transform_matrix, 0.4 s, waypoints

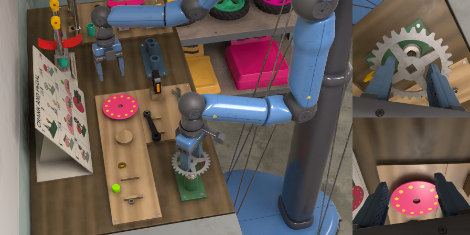R 563 -282 916, -3 20 -98, -99 -16 0, 68. L 379 206 959, 0 0 -100, 72 70 0, 48. Base. Camera 644 1333 2295, -14 -69 -71, -98 20 -1
right matrix: 0.158 -0.987 -0.035 0.563 -0.966 -0.161 0.204 -0.282 -0.207 0.001 -0.978 0.916; gripper: 0.068
left matrix: -0.698 0.716 -0.001 0.379 0.716 0.698 0.003 0.206 0.003 0.001 -1.000 0.959; gripper: 0.048
base: 0.000 0.000 0.000

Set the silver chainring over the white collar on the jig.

right matrix: 0.158 -0.987 -0.035 0.562 -0.966 -0.161 0.204 -0.282 -0.207 0.001 -0.978 0.916
left matrix: -0.699 0.715 -0.001 0.380 0.715 0.699 0.001 0.207 0.002 0.000 -1.000 0.948; gripper: 0.043
